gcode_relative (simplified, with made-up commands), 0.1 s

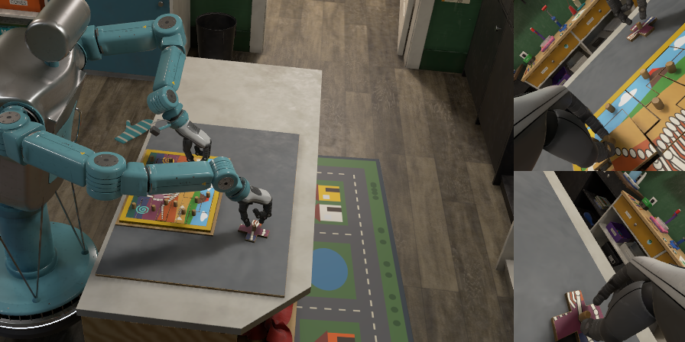R 771 -220 51, 0 0 -100, 89 46 0, 13, tips 15 27 124, 15 67 126, 6 44 74. L 575 7 52, 0 0 -100, -100 7 0, 1, tips 15 -35 125, 16 -57 126, 7 -44 68. Base. Camera 842 -1584 1271, -4 79 -61, 99 10 6

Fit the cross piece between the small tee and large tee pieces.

T1 G91 G1 X0.5 Y0.0 Z-1.5 A0.0 B0.0 C0.0 S13.2
T2 G91 G1 X-0.3 Y0.6 Z0.0 A-0.2 B0.5 C0.8 S0.0
